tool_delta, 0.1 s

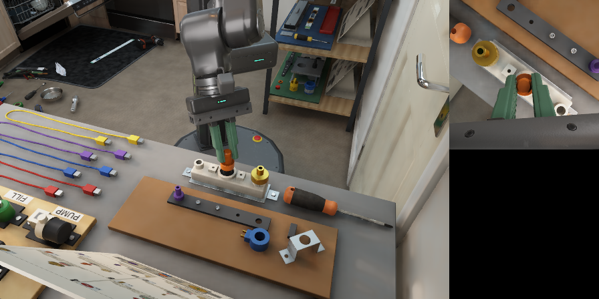R 3 442 474, 16 90 -41, -93 0 -36, 16. Camera 527, 0 67 74, 100 0 0

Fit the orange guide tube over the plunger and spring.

R499500501500500500495
